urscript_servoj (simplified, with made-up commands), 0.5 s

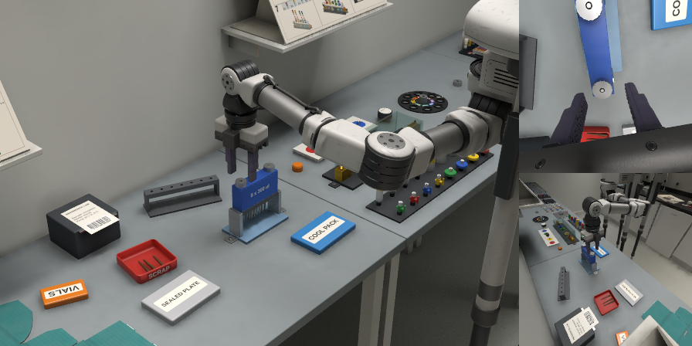R joints -90 93 80 93 -94 -100 81, 628 373 167, 0 0 -100, -100 -10 0, 46. Torso joints 668. Base. Camera -413 1424 1038, 59 -63 -51, -73 -68 0
servoj([-1.5784, 1.6310, 1.3927, 1.6283, -1.6405, -1.7450, 1.4103])
rq_move(148)
set_torso([0.668])
set_base([0.000, 0.000, 0.0000])

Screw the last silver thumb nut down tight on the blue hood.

servoj([-1.7753, 1.8217, 1.3487, 1.7461, -1.8601, -1.7386, 1.4484])
rq_move(138)
set_torso([0.670])
